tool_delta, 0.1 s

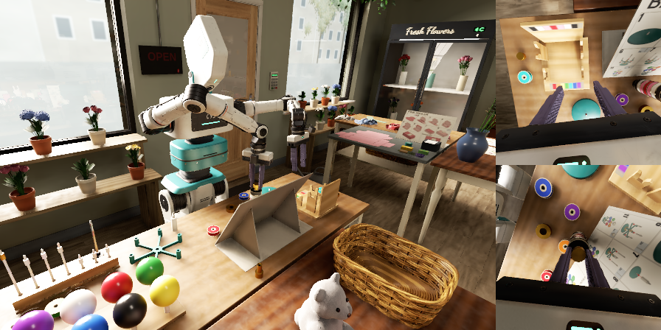R 57 554 1097, 0 100 0, 89 0 -45, 30. L 274 514 1241, 11 99 -10, -67 0 -74, 68. Base. Camera 733, 1 38 92, 100 -3 0

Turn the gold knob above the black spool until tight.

R500500503500500522511 L500500500 B500500500
